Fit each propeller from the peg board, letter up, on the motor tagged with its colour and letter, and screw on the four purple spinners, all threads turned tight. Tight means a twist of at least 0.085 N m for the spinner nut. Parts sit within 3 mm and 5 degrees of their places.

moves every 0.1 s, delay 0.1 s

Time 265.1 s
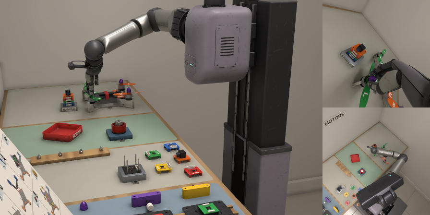C518 R433614643499600498484501599011t513527604i520550606m506551605r492536547e497549665

R501499499
Rt502508498i498494498m500496499
Rt501506498i498495498m500497499
Rt501504499i499496499m500498499r500500501
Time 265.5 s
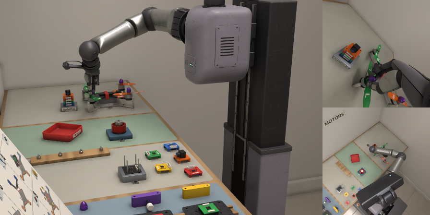C518 R433614643499600500496500600011t514526604i520550606m505550605r492536547e492548663

Rt500503499r500500502
Rt500504499r500499502
hold
Rt500505499i499495498
Rt500503499i499498499m500499499
Rt501500500i500501500m500499500r500501500
R501499498500497500500t500498500i500502500m500502500
R501499499500491500500t500497500i500503500m500503500
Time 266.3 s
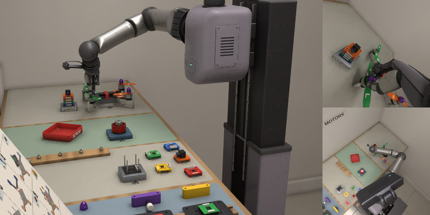C518 R433614643500600500496500600012t514526604i520551606m505551605r492535549e492548663

R500500499500476500500t500496500i500503500m500503500
R500500500500455500500t500499500
R501500499500437500500i500504500m500502500r500499501
R502499500500426500500t499501500i500502500r500499503e567509517
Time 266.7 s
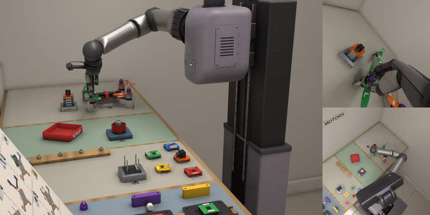C518 R433615643500600500475500597019t514522604i520554606m505554605r492536549e497549665

R502499499500421500500r500499504
R501498499501419501500r500499504
R501498500501423502500r500499503e546492504
R500497501500432503500i500499499
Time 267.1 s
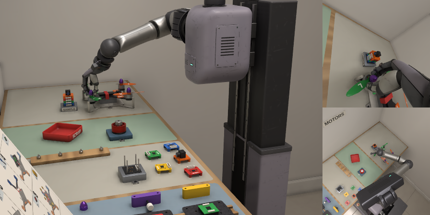C518 R434615643502600499412503548020t513523604i520556606m505555605r492534553e517551670

R499497501500441503500r500500501
R498497501500447503500
R498497501500449502500
R498498500500450502500m501499500
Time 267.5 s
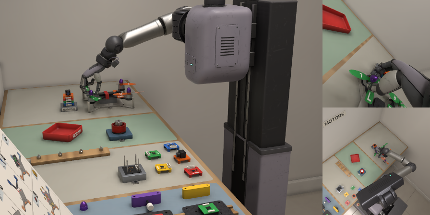C518 R434615643502600500402502480020t513523604i520555605m505556605r492534555e524548670

R498498499499447502500
R499499498499439501500
R499498498499429501500
R499497497499422501500m499500500
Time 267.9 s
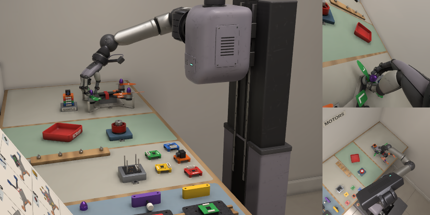C518 R434615644501600501427502431020t513523604i520556605m506555605r492534555e519549670

R499497497498419501500
R499497497498419501500
R499497498499419501500
R499497498499419500500
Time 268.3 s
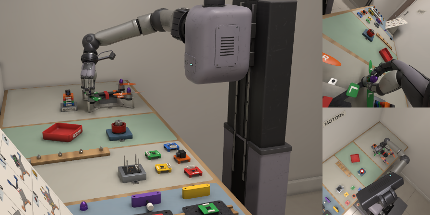C518 R434615644500600501504501400020t513523604i520556605m505556605r492534555e500549666

R500498499500424500500
R500498499500445499500
hold
hold
